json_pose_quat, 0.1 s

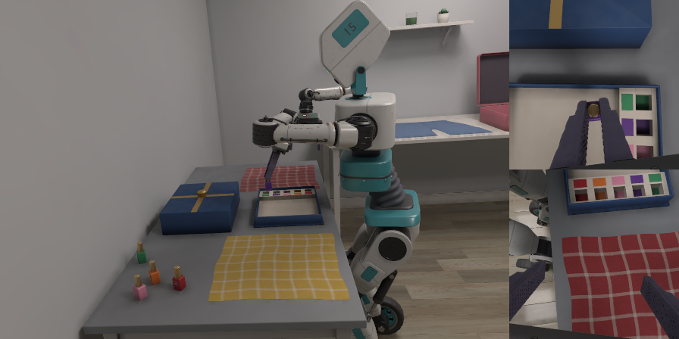R 339 -245 175, 0 39 -92, 100 0 0, 128. L 431 79 136, 35 17 -92, 41 -91 -1, 16. Base. Camera -50 1553 648, 33 -90 -29, -94 -32 -8
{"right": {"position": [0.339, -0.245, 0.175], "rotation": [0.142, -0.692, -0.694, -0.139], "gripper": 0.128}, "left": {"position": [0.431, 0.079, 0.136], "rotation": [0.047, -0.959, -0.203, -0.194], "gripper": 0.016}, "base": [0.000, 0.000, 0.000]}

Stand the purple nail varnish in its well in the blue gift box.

{"right": {"rotation": [0.142, -0.692, -0.694, -0.140]}, "left": {"position": [0.430, 0.020, 0.132], "rotation": [0.035, -0.966, -0.167, -0.195], "gripper": 0.009}}
